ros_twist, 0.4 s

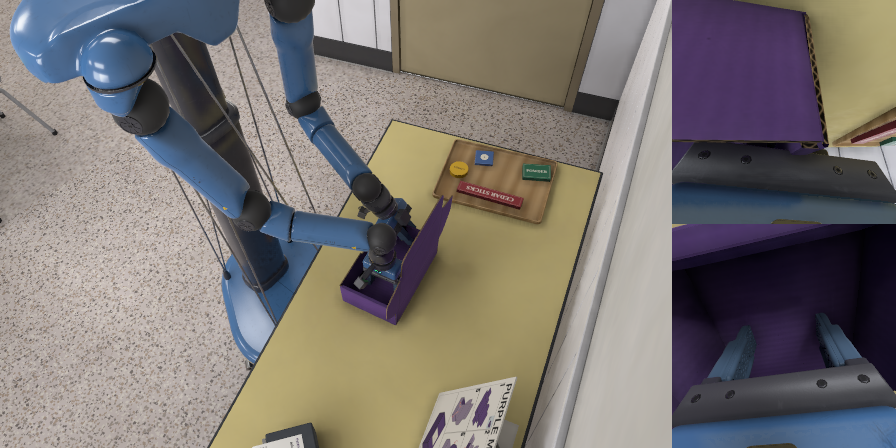R 465 31 775, 0 0 -100, -98 -20 0, 72. L 435 191 788, 50 21 -84, -20 97 12, 19. Base. Camera 1016 -551 2189, -45 37 -81, 74 67 -11

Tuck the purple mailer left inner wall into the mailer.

right_twist: {linear: {x: 0.000, y: 0.000, z: 0.000}, angular: {x: 0.00, y: 0.00, z: 0.00}}
right_gripper: {position: 0.072}
left_twist: {linear: {x: 0.001, y: 0.000, z: -0.002}, angular: {x: 0.00, y: 0.01, z: 0.01}}
left_gripper: {position: 0.016}
cmd_vel: {linear: {x: 0.000, y: 0.000}, angular: {z: 0.000}}
